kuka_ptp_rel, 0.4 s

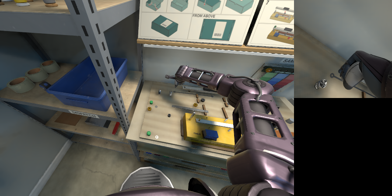R joints 87 41 -103 76 54 -60 74, 638 -251 74, 0 0 -100, 91 -42 0, 0, tips 18 37 67, 14 40 105, 5 37 62, -8 34 56, -19 33 50. Torso joints 688. Base. Camera 130 -8 547, 66 -4 -75, -7 -100 0

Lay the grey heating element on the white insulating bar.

PTP_REL {A1 -3.15, A2 -1.66, A3 -1.69, A4 -3.06, A5 -2.05, A6 3.53, A7 2.54}
SET_torso({t1 1.9})
